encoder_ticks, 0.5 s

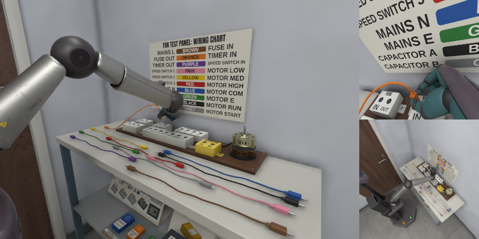R joints 13 49 4 64 71 50 -34, 754 65 92, 2 82 -57, 100 -1 2, 1, tips 17 34 124, 16 57 126, 7 45 62, -10 43 56, -22 42 51. Torso joints 535. Base. Camera 107 -543 302, 77 59 -25, 60 -80 0
2200,2610,2097,2781,2857,2617,1664,1,17,34,124,16,57,126,7,45,62,-10,43,56,-22,42,51,535,0,0,2048

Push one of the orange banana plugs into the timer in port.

2200,2612,2098,2783,2859,2614,1660,0,18,45,121,18,46,123,7,45,62,-10,43,56,-22,42,51,535,0,0,2048
